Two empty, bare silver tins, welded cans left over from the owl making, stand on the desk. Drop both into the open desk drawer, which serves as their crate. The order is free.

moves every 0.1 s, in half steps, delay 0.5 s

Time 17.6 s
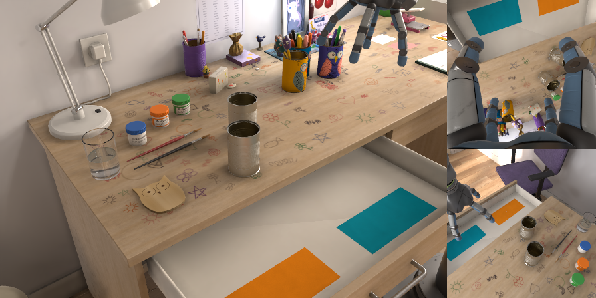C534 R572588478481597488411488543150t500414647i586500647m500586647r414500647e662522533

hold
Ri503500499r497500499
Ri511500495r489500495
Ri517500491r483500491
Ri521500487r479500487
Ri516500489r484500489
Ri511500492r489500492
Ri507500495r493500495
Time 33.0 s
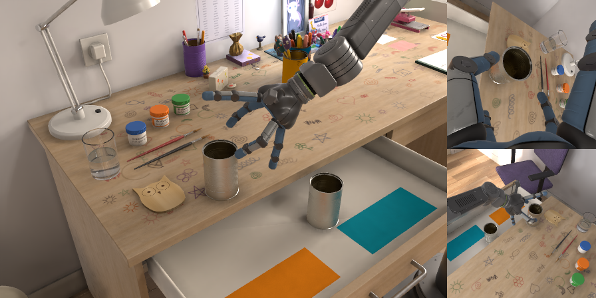C534 R503623449420559490487500599101t500442647i615500629m500559647r385500629e617557515

Rt500510498i494500505m500486497r506500505
Rt500513497i494500505m500482496r506500505
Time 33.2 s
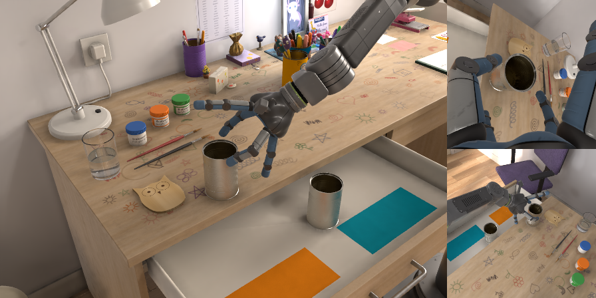C534 R500626447420560490487500599088t500448647i615500629m500552647r385500629e614561512

Ri494500505r506500505
Rt500512497i494500505m500483496r506500505
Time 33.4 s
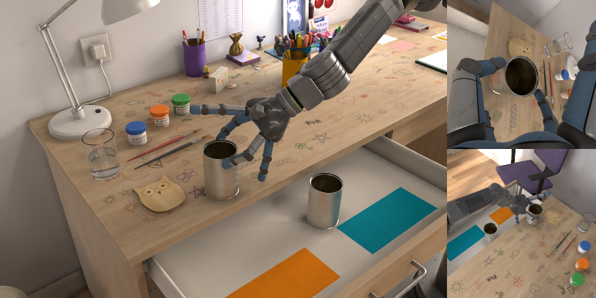C534 R498628446420559490487500599074t500455647i615500629m500545647r385500629e614562511

Ri494500505r506500505
Rt500512497i493500505r507500505
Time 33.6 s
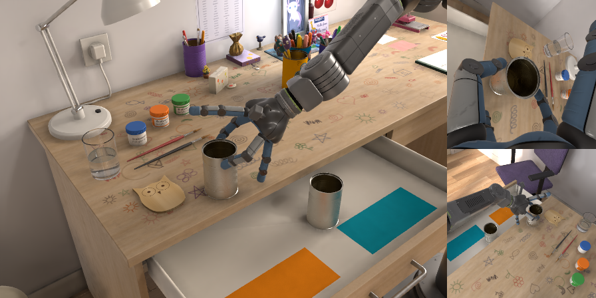C534 R498628446420559490487500599072t500456647i615500629m500544647r385500629e613563510

R500496500
R500482500
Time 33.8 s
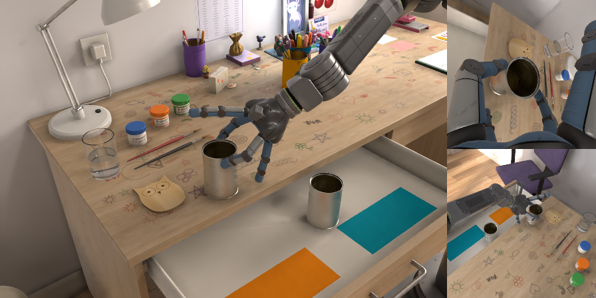C534 R498628446420559490487500599068t500458647i610500633m500542646r390500633e613563510

R500466500i496500502r503500502
R500452500i496500502r504500502
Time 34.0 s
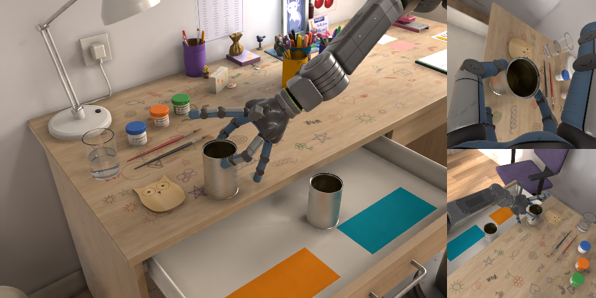C534 R498628446420559490487500599068t500458646i608500635m500542646r392500635e613563510

R500448500
R500460500i496500502
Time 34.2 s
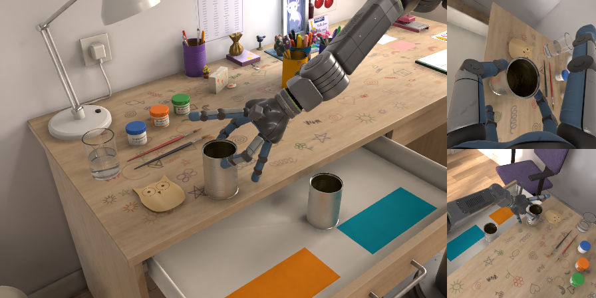C534 R498628446420559490487500599068t500458646i604500638m500542646r396500638e613563510

Ri495500502r503500502
Rr504500502
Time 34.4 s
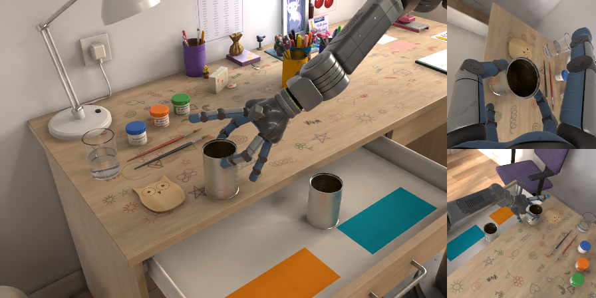C534 R498628446420559490487500599068t500458646i601500640m499542646r399500640e613563510

Ri496500502
R500498500
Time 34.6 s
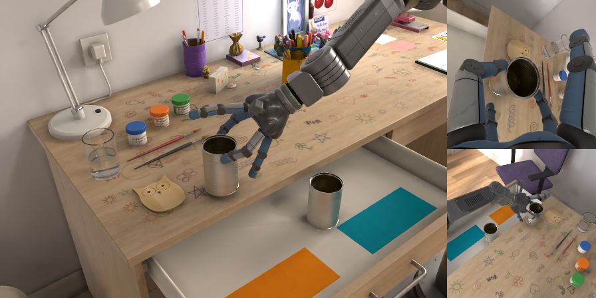C534 R498624446420559490487500599068t500458646i598500641m499542646r401500641e614561511

hold
R502498497i498500501m501483495r502500501
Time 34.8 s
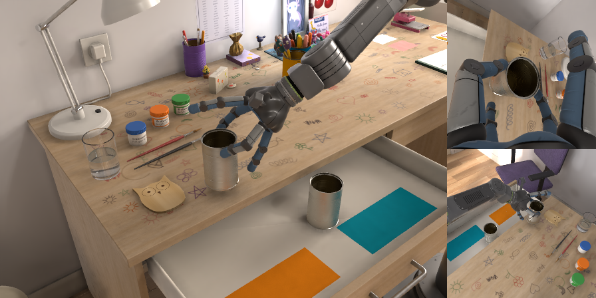C534 R498621446420559489487500599068t500458646i596500642m499542646r403500642e615559511

R512498482500506500500
R527500460500512500500
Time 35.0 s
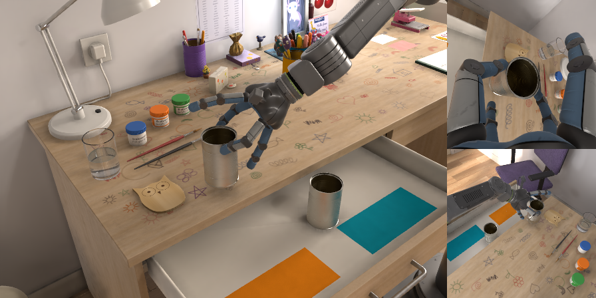C534 R498619446420559490487500599068t500458646i593500644m499542646r405500643e615559511

R545500429500522500500
R562504405500532500500
R574516388500538500500
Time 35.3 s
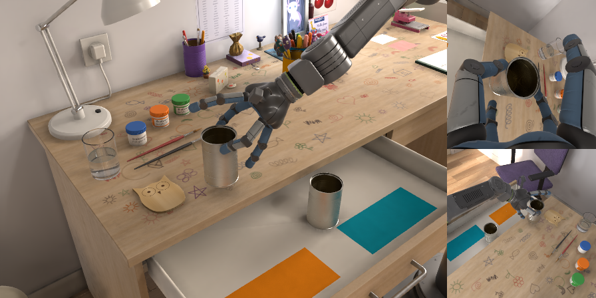C534 R498619446420559490487500599068t500458646i591500645m499542646r408500644e615559511

R578536381500540500500
R568572399500532500500
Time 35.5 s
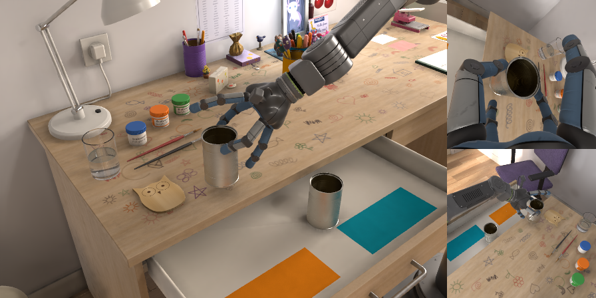C534 R499619445420559491488500599067t500458646i590500645m500542646r409500645e615558511

R553606422
R534634453e483566440
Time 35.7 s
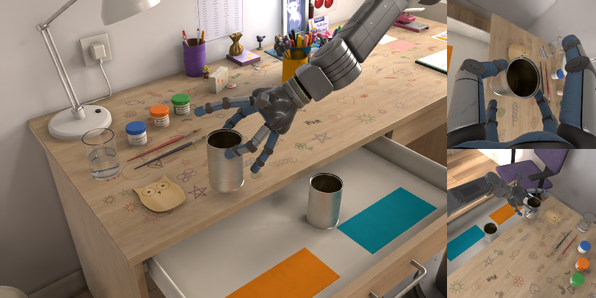C534 R502619440420560495493500600067t500458646i590500645m500542646r409500645e614558508

R518642474e483570457
R508632488
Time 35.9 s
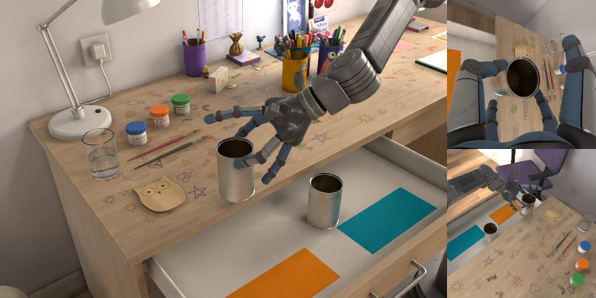C534 R507620432420560503503500600067t500458646i590500645m500542646r409500645e613558501

R503614495
R503588499
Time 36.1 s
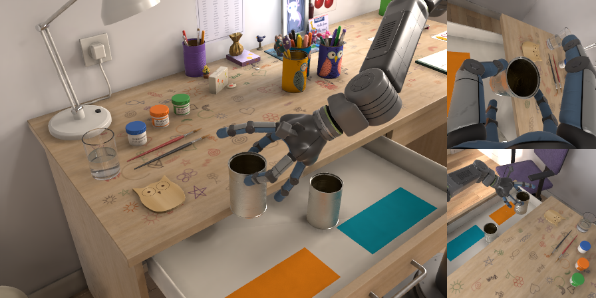C534 R513625424420560509512500599067t500458646i590500645m500542646r409500645e611560493

R502564501
R502540501
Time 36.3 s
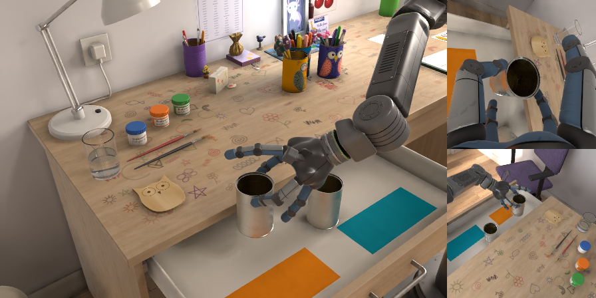C534 R515635421421560512515500599067t500458646i590500645m500542646r409500645e610565488

hold
hold
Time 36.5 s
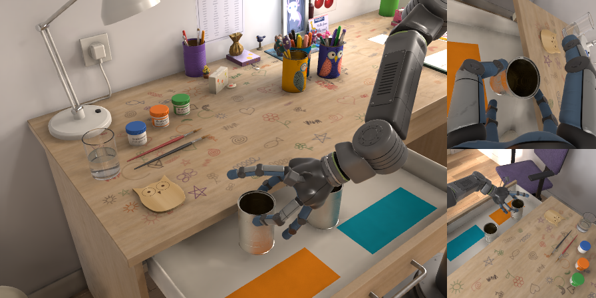C534 R516645420421560512515500599067t500458646i590500645m500542646r409500645e609570485

hold
hold
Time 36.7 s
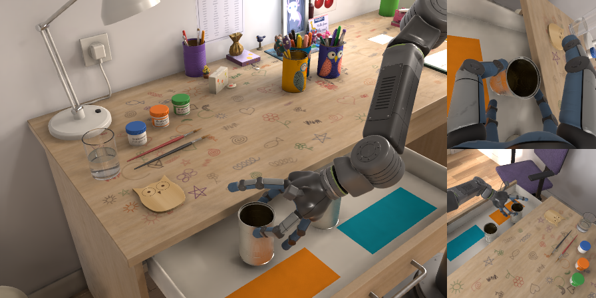C534 R516652420421560512515500599067t500458646i590500645m500542646r409500645e608574483

R500500500t500506499m500491499
Rt500501500m499500500
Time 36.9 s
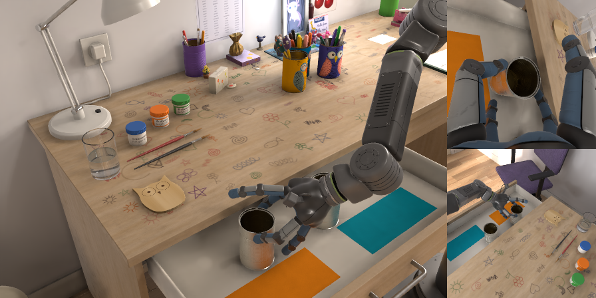C534 R516655420421560512515500599067t500458646i590500645m500542646r409500645e608577483

R500498500t500499500m500501500
Rt500498500m500501500
Rt500498500m500501500
R500496500t500497500m500502500
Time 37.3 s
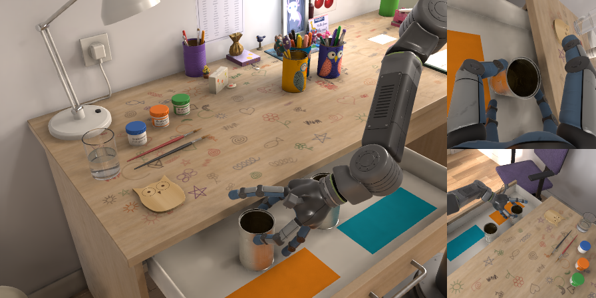C534 R516656420421560511514500599068t500458647i590500645m500542647r409500645e608577483

R506480499t500492500i510500495m500508500r490500495
R516458498t500487500i515500491m500513500r486500492
R529426496501500503500t500489500i519500488m500513500r487500492
R543400493t500500499m500501500r491500493
R560382490t500499500i510500493m500503500r491500493e518412524
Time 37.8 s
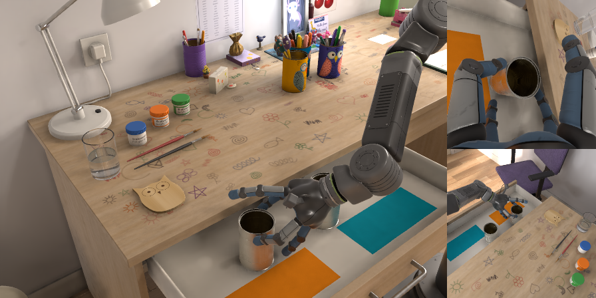C534 R516655420421560512514500599073t500455647i590500645m500544647r409500645e608577483

R571372488501500503500t500493500i506500495m500507500r491500493e525404524
R578374488t500486501m500514500r493500494
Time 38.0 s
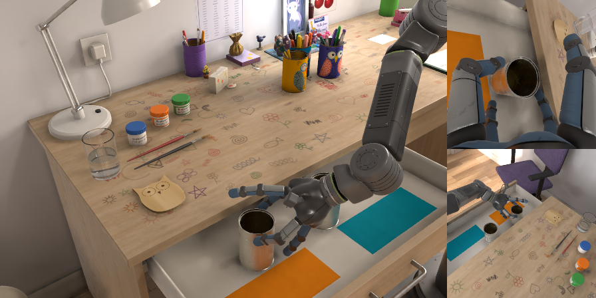C534 R516654420421560512514500599082t500450647i594500643m500548647r404500643e608577483

R581382487t500487500m500513500
R574400490502502501500i504500497
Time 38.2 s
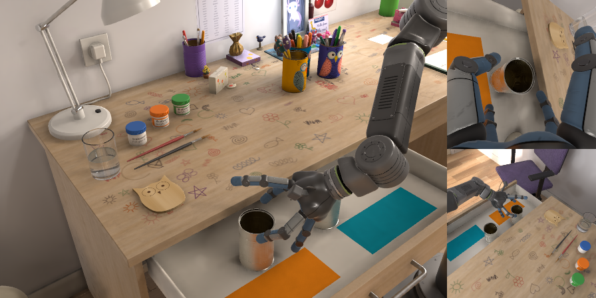C534 R518649420420559512514500599097t500443647i606500636m500556647r396500638e608574484

R562422491i504500496r496500496
R539450495i503500497r496500496
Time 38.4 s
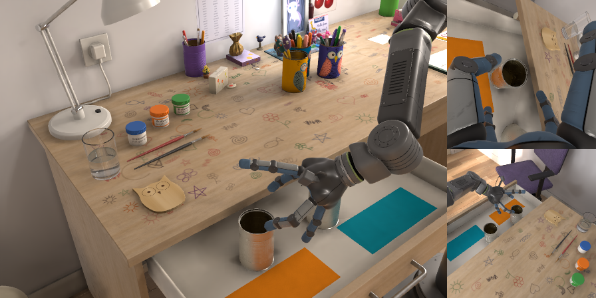C534 R523640419420559511514500599095t500444646i612500632m500556647r391500634e609568486

R521472497502500501500i501500499
hold
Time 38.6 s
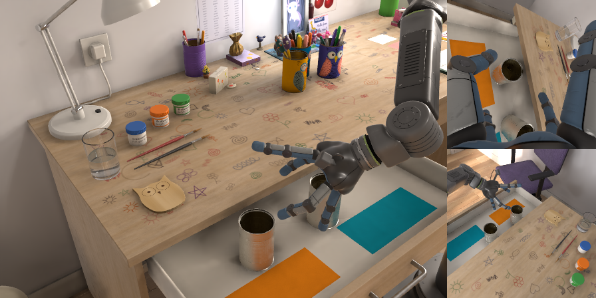C534 R529630418419558511514500599114t500435647i612500632m500565647r387500631e611560488

R503496499
hold
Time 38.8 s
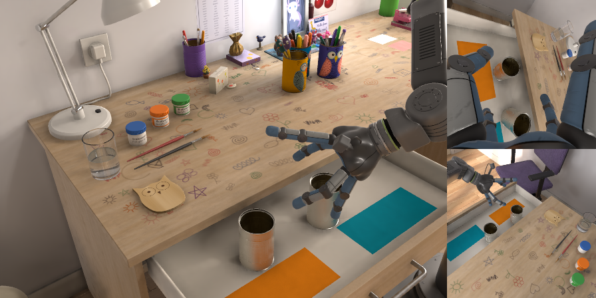C534 R534623417419558512514500599123t500430647i613500631m500569647r389500633e613554490

Rr496500496
hold
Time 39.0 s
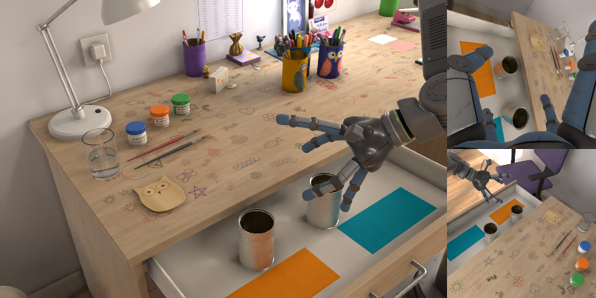C534 R537619417419558512515500599124t500430647i614500629m500570647r389500632e615551491

hold
Rr496500496
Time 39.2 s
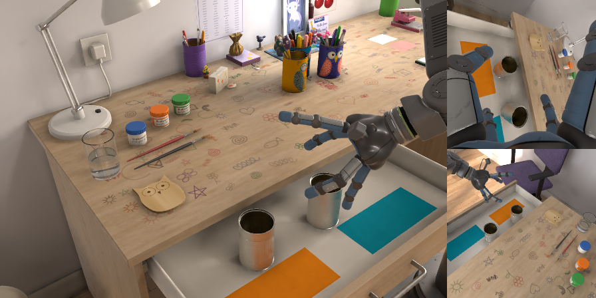C534 R538618417419557512515500599124t500430647i615500629m500570647r389500633e615550491

hold
hold
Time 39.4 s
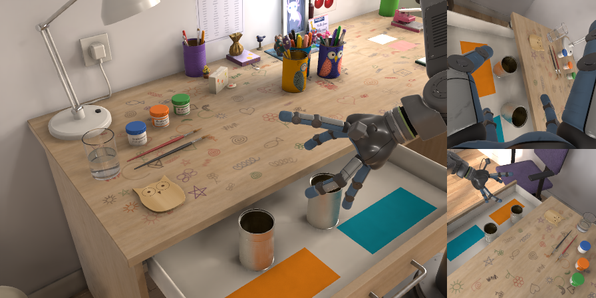C534 R538618417419557512515499599124t500429647i615500629m500570647r389500633e615550491

Rr496500496
hold
